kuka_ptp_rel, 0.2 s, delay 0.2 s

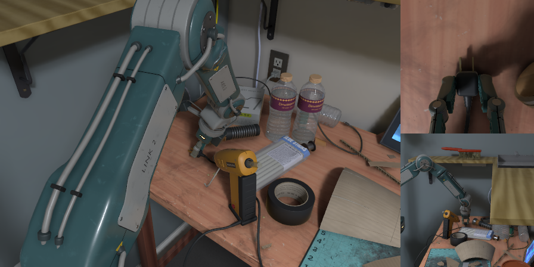R joints -25 51 90 36 41 73, 511 316 22, -10 38 -92, 97 24 0, 22. Base. Camera 12 -219 617, 55 58 -59, 72 -69 0

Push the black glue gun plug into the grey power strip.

PTP_REL {A1 0.91, A2 2.17, A3 -2.68, A4 2.92, A5 5.58, A6 -7.43}
GRIP(18.9)
